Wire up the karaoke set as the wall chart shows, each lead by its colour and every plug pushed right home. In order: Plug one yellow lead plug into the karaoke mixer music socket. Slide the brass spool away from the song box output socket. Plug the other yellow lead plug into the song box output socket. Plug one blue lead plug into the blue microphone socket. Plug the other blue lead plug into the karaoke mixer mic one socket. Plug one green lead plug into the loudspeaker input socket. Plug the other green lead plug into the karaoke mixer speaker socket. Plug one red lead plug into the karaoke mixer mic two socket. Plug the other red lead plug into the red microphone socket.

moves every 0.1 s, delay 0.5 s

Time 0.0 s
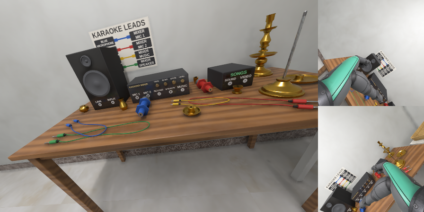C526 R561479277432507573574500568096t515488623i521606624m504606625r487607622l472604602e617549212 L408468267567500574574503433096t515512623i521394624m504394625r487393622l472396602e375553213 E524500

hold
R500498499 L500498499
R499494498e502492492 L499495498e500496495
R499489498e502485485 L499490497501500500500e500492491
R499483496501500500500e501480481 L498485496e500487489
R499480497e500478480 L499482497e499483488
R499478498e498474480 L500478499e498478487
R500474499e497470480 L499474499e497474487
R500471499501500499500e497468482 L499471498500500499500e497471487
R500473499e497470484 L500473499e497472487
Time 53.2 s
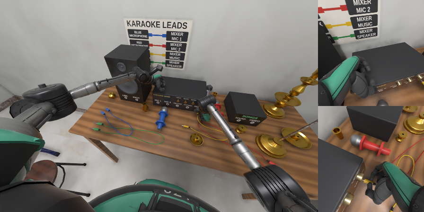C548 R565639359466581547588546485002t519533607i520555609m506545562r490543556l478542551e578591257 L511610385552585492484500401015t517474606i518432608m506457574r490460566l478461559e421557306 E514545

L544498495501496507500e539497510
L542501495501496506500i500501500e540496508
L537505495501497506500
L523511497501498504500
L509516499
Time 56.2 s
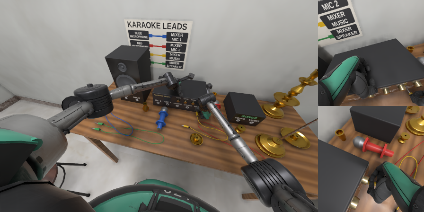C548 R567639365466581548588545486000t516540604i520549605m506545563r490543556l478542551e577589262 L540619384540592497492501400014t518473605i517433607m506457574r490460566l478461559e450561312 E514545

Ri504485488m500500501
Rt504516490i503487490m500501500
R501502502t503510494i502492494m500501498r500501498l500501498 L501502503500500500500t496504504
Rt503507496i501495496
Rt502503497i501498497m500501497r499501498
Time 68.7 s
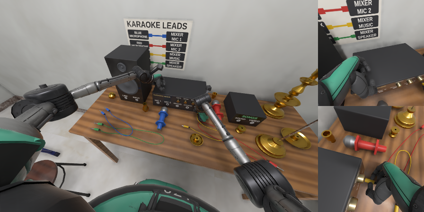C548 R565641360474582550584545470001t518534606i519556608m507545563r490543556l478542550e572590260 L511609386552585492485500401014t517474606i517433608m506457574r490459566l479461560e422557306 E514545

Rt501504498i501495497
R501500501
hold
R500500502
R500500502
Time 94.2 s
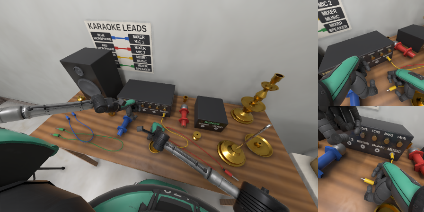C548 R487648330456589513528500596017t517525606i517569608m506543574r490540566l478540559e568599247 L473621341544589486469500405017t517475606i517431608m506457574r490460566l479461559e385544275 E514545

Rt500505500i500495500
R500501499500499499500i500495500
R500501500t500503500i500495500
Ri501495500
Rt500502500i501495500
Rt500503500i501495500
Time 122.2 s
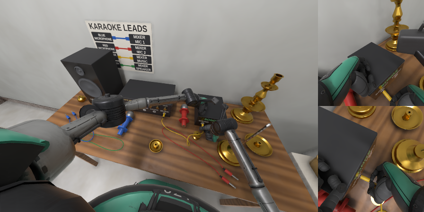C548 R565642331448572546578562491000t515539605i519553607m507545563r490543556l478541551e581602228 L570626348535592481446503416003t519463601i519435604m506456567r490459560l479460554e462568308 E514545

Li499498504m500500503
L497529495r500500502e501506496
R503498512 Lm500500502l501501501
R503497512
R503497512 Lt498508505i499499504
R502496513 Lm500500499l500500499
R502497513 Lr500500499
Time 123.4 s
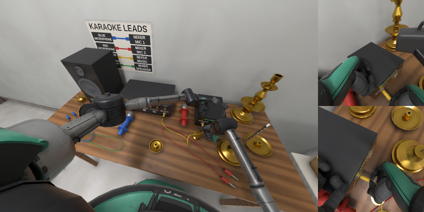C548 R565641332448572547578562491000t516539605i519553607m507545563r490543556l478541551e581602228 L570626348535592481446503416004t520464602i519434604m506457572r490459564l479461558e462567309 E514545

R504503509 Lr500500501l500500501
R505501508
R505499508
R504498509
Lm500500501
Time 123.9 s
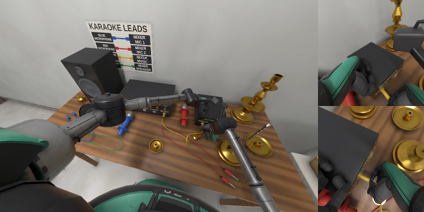C548 R565642332448572547578562491000t516539605i519553607m507545563r490543556l478541551e581602229 L570626348535592481446503416004t520464601i519435604m506457570r490459563l479460557e462567309 E514545

R502500509
Lt498509505
hold
hold
R502500507t505519488i504481486 L497527495
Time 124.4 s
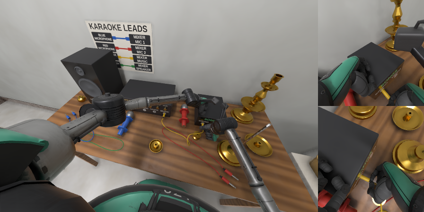C548 R566642332448572546578562491000t516539605i519553607m507545563r490543556l478541551e581602229 L570626348535592481446503416004t520464601i519435604m506457571r490459564l478460557e462567308 E514545

R502500506t503510495i502491493m500499504r500499502l500500501 L497524495i499498504m500500501r500500501l501501501
R501500505t502495500i499507499m500498507r500499504l501499503 L497519495t497510505i498497504m500500502r500500502l500500501
Rt501487502i498516500m500499506r500497509l501498505 L497514496t497510505i498496504l500500502
R502500504t501486503i497517501m500498505l500499504 L497507496t497511505l500500501
R501501501t500488503i498512501m500500506l500499502 L497502497t497511505i499496505r500501501
Rt500496500i499503500r500500502l500500502 L498502498t497511504
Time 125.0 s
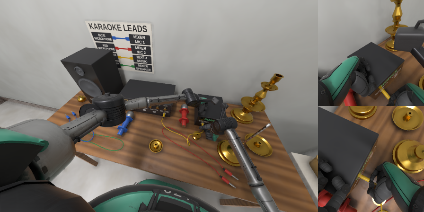C548 R565642332448572546578562491000t516539605i519553607m507545563r490543556l478541551e581602228 L570626348535592481446502416004t520465602i519435604m506457572r490459564l478460557e462567308 E514545

Lt497509503i499497503
R500501499i500499500r500500501l500500502
R500500499 L499503500
R499493497 L497496499500501500500t499501500i500501500
R499485494t500497500i500503500l501500501 L493488499501503501500t500496499i501504498m500500498r500499498l500500499
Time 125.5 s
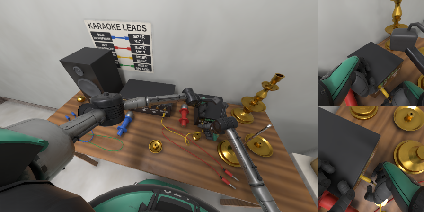C548 R565641332448572546578562491017t517524607i517571608m507542572r490540565l478540556e581602227 L569625345533592479446501416013t518472605i517432607m506457574r490459566l479461559e460567307 E514545

R498475489t499492501i499508500e506498496 L479483497503506501500t501492497i501508496m500500497r500500497l501500497
R497467487t498488506i498511506e507497497 L464484494505509501500t501497500i500499500m500500501r499500500l500500501
R497461490t498491505e506497502 L452488492506511501500r500500502e448490504
R497461494e504497508 L448490492507512501500t500502501r500500502l500500502e446488500
R499466498t499498501i500501501 L447493492507512501500e446488496
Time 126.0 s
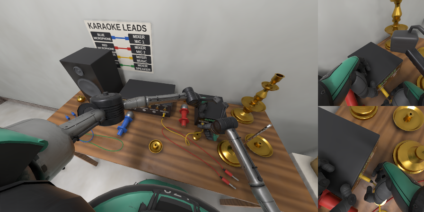C548 R565640331448572546578562491018t517524607i517570608m507543574r490540566l478539558e581602227 L569624345533592479446500416021t516479607i517430609m506457574r490460566l479461559e459567308 E514545

R500474499t500499501 L447494491506512501500e448487492
R500486500 L447494491506512502500e449485489
L447494491506513502500e451483486
L447494490506513502500e454482483
L447493491506512501500e455480479
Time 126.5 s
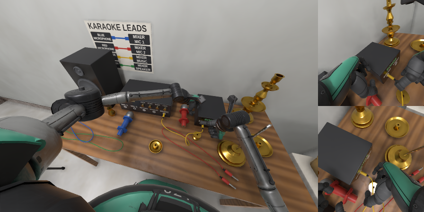C548 R564622326448572547578562491036t515512612i515582614m507543574r490540566l479539559e584601227 L548616342528595485432508427016t517475607i517431608m506457574r490460566l479461560e434561309 E514545

L448494491506512501500
L452494491505511501500
R500500500 L460495493504510501500
L470496494503507501500
L483498497502504501500
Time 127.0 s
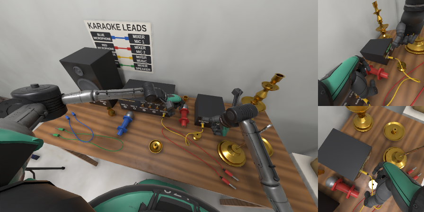C548 R564617326448572546578562491037t515511613i515582614m507543574r490540566l479539559e584600229 L524613338523597490420513442017t517475607i517431608m506457574r490460566l479461560e414555303 E514545

hold
hold
hold
hold
hold
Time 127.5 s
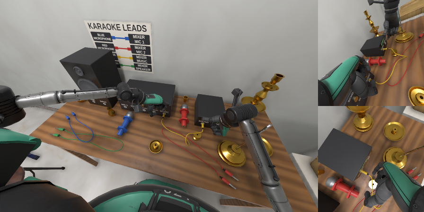C548 R564617326448572546578562491037t515511613i515582614m507543574r490540566l479539559e584600229 L502611335521598496411517458017t517475607i517431608m506457574r490460566l479461560e397547292 E514545

R499499499
R499498498
hold
hold
hold
B500501500
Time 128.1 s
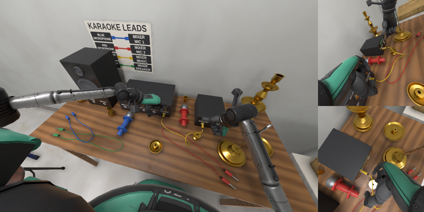C548 R564617326448572546578562491037t515511613i515582614m507543574r490540566l479539559e584600229 L500610335520598496410517459017t517475607i517431608m506457574r490460566l479461560e396547291 E514545

B500505500
B499510500
B498515500
R497499500 B498520500
B498526500
B497531499
B497535499
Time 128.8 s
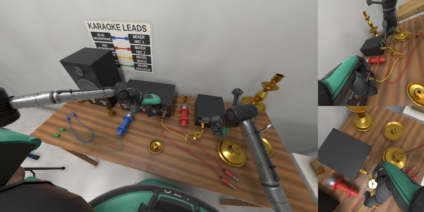C548 R563616326448571546578563491037t515511613i515582614m507543574r490540566l479539559e582600229 L500610335520598497410517459017t517475607i517431608m506457574r490460566l479461560e394547291 E514545

B496539500
B496544500
B495548500
B496551499
B495553499
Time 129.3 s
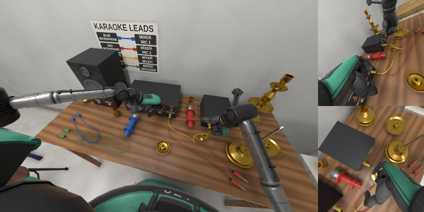C548 R563616326448572546578562491037t515511613i515582614m507543574r490540566l479539559e583600229 L500610335520598496410517459017t517475607i517431608m506457574r490460566l479461560e395547291 E514545

B495556499
B494558500
B495560500
B494560500
B494561499
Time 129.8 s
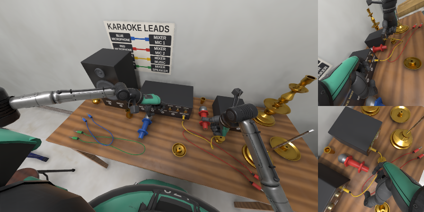C548 R563616326448572546578562491037t515511613i515582614m507543574r490540566l479539559e584600229 L500610335520598496410517459017t517475607i517431608m506457574r490460566l479461560e396547291 E514545

B494561499
B495561499
B495560500
B495558500
B494556500
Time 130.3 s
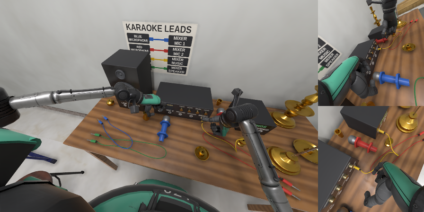C548 R563616326448572546578562491037t515511613i515582614m507543574r490540566l479539559e584600229 L500610335520598496410517459017t517475607i517431608m506457574r490460566l479461560e396547291 E514545

B495554499
B495552499
B496548499
B496544500
B496540500
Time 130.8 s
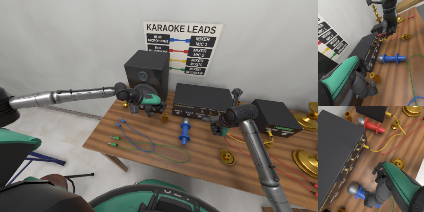C548 R563616326448572546578562491037t515511613i515582614m507543574r490540566l479539559e581600229 L500611334520598496410517459017t517475607i517431608m506457574r490460566l479461560e393547291 E514545

B496536500
B497532500
B498527500
B498522499
B499516499
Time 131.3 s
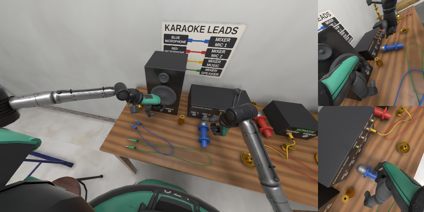C548 R563616326448572546578562491037t515511613i515582614m507543574r490540566l479539559e584600229 L501611335520598496410517459017t517475607i517431608m506457574r490460566l479461560e396547291 E514545

B499511500
R502500499500500500500
hold
hold
hold
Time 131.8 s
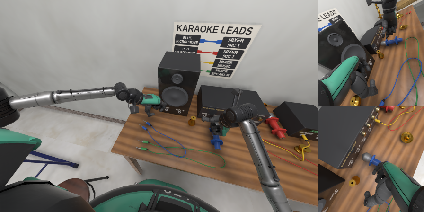C548 R564616326448572546578562491037t515511613i515582614m507543574r490540566l479539559e584600229 L501611334520598496410517459017t517475607i517431608m506457574r490460566l479461560e396547291 E514545

hold
hold
R492501500501497498500 L494498506
R484502501502494496500 L488496512
R474503503503490494500 L480494520500500499500
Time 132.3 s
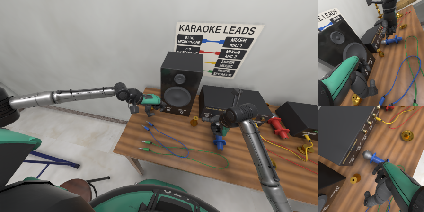C548 R563616326448572546578562491037t515511613i515582614m507543574r490540566l479539559e584600229 L500610335520598496410517459017t517475607i517431608m506457574r490460566l479461560e395547291 E514545

R467503504504487493500 L474493525501500499500
R461505504505485492500 L469492530
R460505503505484491500 L468491531501500499500
R459505503505484491500e496499510 L471492528
R460504504505484491500e496499512 L476493524500499499500
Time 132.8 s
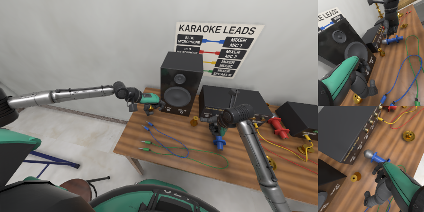C548 R560617326448573545580560495037t515511613i515582614m507543574r490540566l479539559e583600229 L498610337520598497410517459017t517475607i517431608m506457574r490460566l479461560e395546290 E514545

R460505504505485491500e493499512 L483495518
R460505504505484491500e491500512 L488497512
R459504504505484491500e490499513 L494498506
R460505503505484491500e489499514
R459505503505485491500e488499515
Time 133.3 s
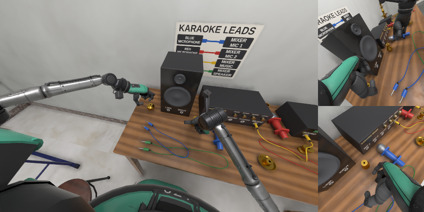C548 R541619327449577538586547521037t515511613i515582614m507543574r490540566l479539559e581601233 L483606351521598498411519459017t517475607i517431608m506457574r490460566l479461560e393545287 E514545

R459505503505484491500
R459505504505484491500
R460505504505484492500
R460506503505484492500
R462508503506485492500e486495515
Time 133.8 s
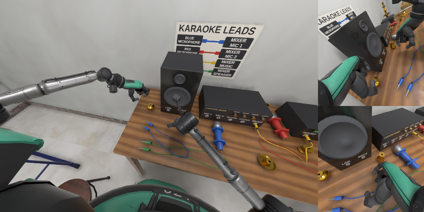C548 R521622329453583531583529548037t515511613i515582614m507543574r490540566l479539559e576600240 L478605357522598498411519458017t517475607i517431608m506457574r490460566l479461560e393545287 E514545

R467512503506486492500
R475516502505488494500
R486517501503492497500
R495515500502495499500
R500510499
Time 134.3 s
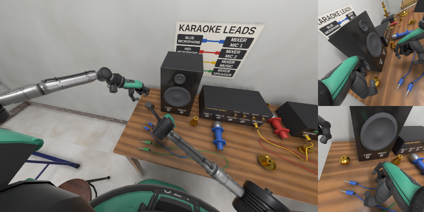C548 R498626331459588525567510574037t515511613i515582614m507543574r490540566l479539559e566598249 L478605357522598498411519458017t517475607i517431608m506457574r490460566l479461560e393545287 E514545

hold
R501501500
hold
R500500500
hold
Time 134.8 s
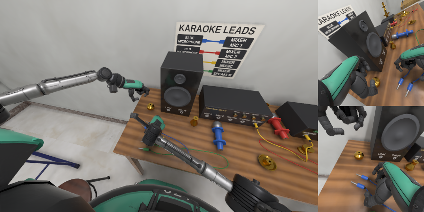C548 R489633332462589525555500583037t515511613i515582614m507543574r490540566l479539559e564598251 L478605357522598498411519458017t517475607i517431608m506457574r490460566l479461560e393545287 E514545

R498500499t500498503i500503504
R491503498500502500500t500494509i500507510
R482507498500504499500t502495509i500506509
R476512497500506499500t501497506e475498506
R476516497500506500500t500500502e479494512
R485518498t499500501e490492514
R495516499t499499501e499493512
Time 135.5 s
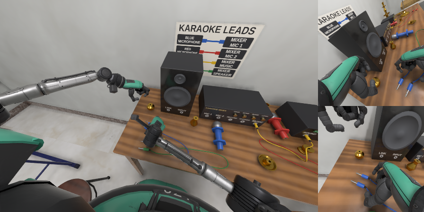C548 R489634332462589525555500584038t515510613i515583615m507543574r490540566l479539559e564598250 L478605357522598498411519458017t517475607i517431608m506457574r490460566l479461560e393545287 E514545

R501510500500500500500e503496507
hold
hold
hold
hold
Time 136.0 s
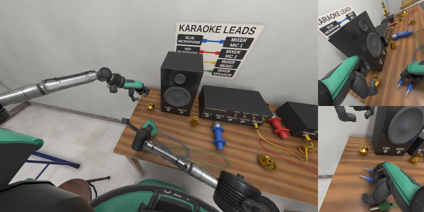C548 R479641330464589528561500579046t515506623i515589624m507543574r490540566l479539559e555596254 L478605357522598498411519458017t517475607i517431608m506457574r490460566l479461560e393545287 E514545

R500502500
R500504500e501497504
R500506499e502495507
R501506500t499500500e502495507
R500500500e499502498
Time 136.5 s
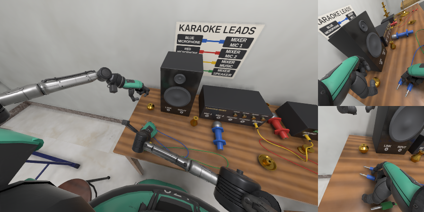C548 R479643330464589528561500579047t515504624i515589624m507543574r490540566l479539559e556595256 L478605357522598498411519458017t517475607i517431608m506457574r490460566l479461560e393545287 E514545

Rt498500500
R499499500
hold
hold
hold
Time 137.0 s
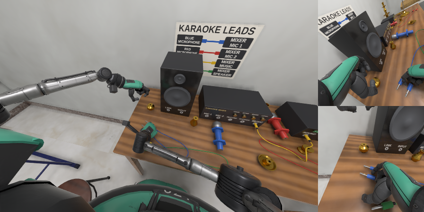C548 R479644331464589528561500579048t516504624i515589624m507543574r490540566l479539559e556594258 L478605357522598498411519458017t517475607i517431608m506457574r490460566l479461560e392545288 E514545

R506499507e505495507
R512498515501500500500t500501499e511491513
R516498520e512490513
R515499518t501501499i500497496
R509499511t501504493i500492487
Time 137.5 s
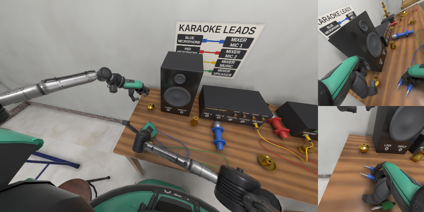C548 R479644330464589527561500579048t514504624i515589624m507543574r490540566l479539559e556595257 L478605357522598498411519458017t517475607i517431608m506457574r490460566l479461560e393545287 E514545

Rt501511485i501489485
R498500498t501511485i501490489
R496501495t501511490i501490495
R495503494t500504499i500500499
R496504495t501510497i502491497m500500498r500500498l500500499
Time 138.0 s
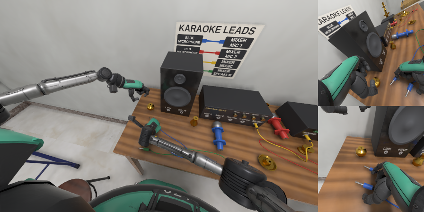C548 R485644338464589528561500579042t515507621i515584619m507543574r490540566l479539559e560591261 L478605357522598498411519458017t517475607i517431608m506457574r490460566l479461560e392545287 E514545

R497505496t500503499i500498500m499500500r500500499l500500501
R498505497t501502499r500500501
R499504498m500500501r500500501
R500504499t501503499i501494498m500500499r500500499l500500499
R500503499t500500501i500499500m501500500r500500499l500499500
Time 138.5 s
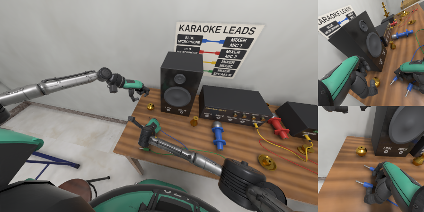C548 R483644336464589528561500579024t516520608i516574608m507543574r490540566l479539559e559592261 L478605357522598498411519458017t517475607i517431608m506457574r490460566l479461560e393545287 E514545

R500503499t500499500r500500501
Ri500503501m500500501r500500501
hold
Ri500501500l500501500
hold
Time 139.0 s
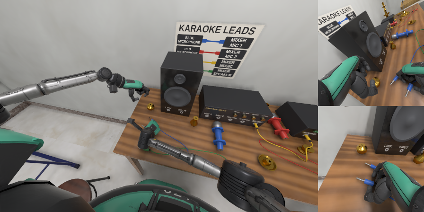C548 R483647335464589528561500579015t517525606i517567606m506543574r490540565l479539559e558592260 L478605357522598498411519458017t517475607i517431608m506457574r490460566l479461560e393545287 E514545

Rt500502500i500497500
R500501501t500505500i500495500
hold
R500501501i500495500
Rt500502500i500495500
Ri501495500
Rt501502500i501495500
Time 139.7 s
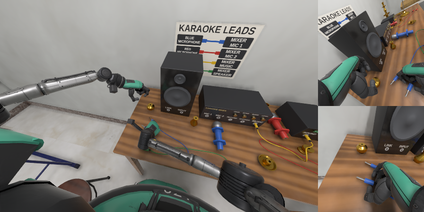C548 R483647335464589528561500579017t517524606i517568607m506543575r490540566l478539560e558593260 L478605357522598498411519458017t517475607i517431608m506457574r490460566l479461560e393545287 E514545

Rt501503500i501495500
Rt500504500i500495500
Rt500504500i500495500
Rt500501499i500498499m500500499l501500499
Rt500505497i501495496m500500497r500500497l501500498
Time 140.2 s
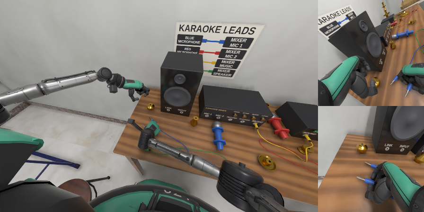C548 R483648335464589528561500579008t517529606i518561608m506543574r490540566l478539560e558593260 L478605357522598498411519458017t517475607i517431608m506457574r490460566l479461560e393545287 E514545

Rt501509495i502491494l501500497
Rm500500497r500500497
Rt501510496i502489495m500500497r500500497l501500497
R500498500t500507497i502491496m500500497r500500497
R500491500499500500500t500503498i501494497m500500497r500500497l500500498
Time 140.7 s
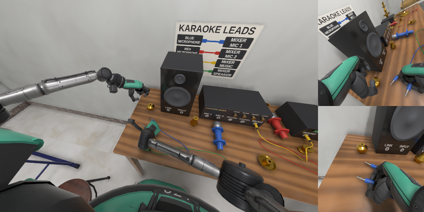C548 R483648336464589528561500579004t518532606i518557608m506543574r490540566l479539560e558593260 L478605357522598498411519458017t517475607i517431608m506457574r490460566l479461560e393545287 E514545

R500481500499501500500m500500497r500500497l500500498
R504470499499504501500m500500497l500500498e507496505
R511464498498506502500m500500497r500501498l500501498e511496505
R524466495497510503500t499504498m500500497r500501498l500501498e517499500
R536471493496514504500t500505497i502493496m500501498e522502494
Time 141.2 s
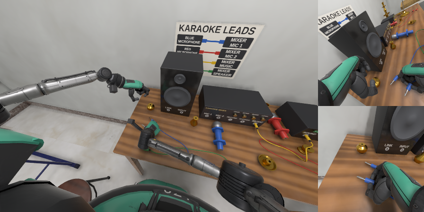C548 R483647335464589528561500579002t518533607i519557609m506543568r490540561l479540555e558592260 L478605357522598498411519458017t517475607i517431608m506457574r490460566l479461560e393545287 E514545

R545479491496516505500t500506496i502492495r499501499l500501499e526504489
R549483491496517505500t500507496i502491495m500501499l500501499e527504487
R550487491495517505500t500508496i501490494r500501499e527503485
R550488491495517505500t500509495i501489493r500502499e526502485
R548490491495516505500e524502484
